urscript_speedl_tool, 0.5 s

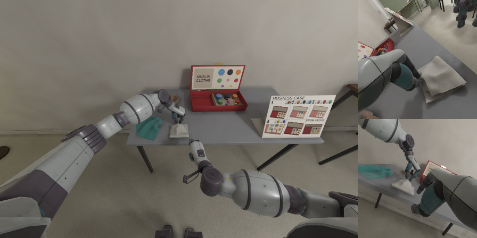R 72 654 346, -17 85 51, 0 -51 86, 24, tips 21 27 153, 22 89 154, 8 54 93. L 0 684 592, 0 100 0, -100 0 -1, 0, tips 21 -46 154, 26 -67 156, 9 -56 79. Base. Head 0 48. Camera 733, 0 74 67, 100 0 0

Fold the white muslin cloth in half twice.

speedl(in_tool([0.000, 0.000, 0.000, 0.00, 0.00, 0.00]), a=5) # right
rq_move(203) # right
set_thumb([0.000, 0.000, 0.000]) # right
set_index([0.000, 0.000, 0.000]) # right
set_middle([0.000, 0.000, 0.000]) # right
speedl(in_tool([-0.004, 0.000, 0.031, 0.00, 0.00, 0.00]), a=5) # left
rq_move(255) # left
set_thumb([0.000, 0.000, 0.000]) # left
set_index([0.000, 0.000, 0.000]) # left
set_middle([0.000, 0.000, 0.000]) # left
set_base([0.000, 0.000, 0.000])
set_head([0.00, 0.00])
